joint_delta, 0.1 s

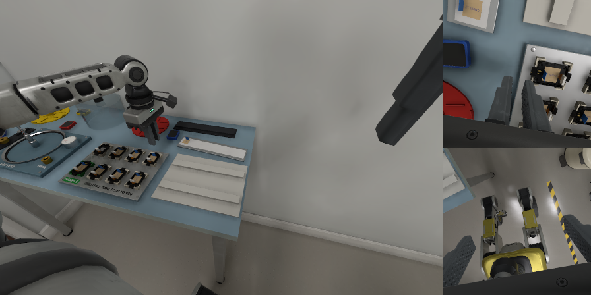R joints 140 34 -89 112 -41 100 -98, 267 -97 334, 0 0 -100, 0 -100 0, 110. L joints 71 76 -70 100 86 -93 -58, 410 412 59, -1 0 -100, -99 -15 1, 14. Torso joints 328. Base. Head 25 42. Camera 116 35 407, 67 31 -67, 42 -91 0

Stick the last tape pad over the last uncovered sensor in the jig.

R499500499501499499500500 L531409480429480489507500 B500500500
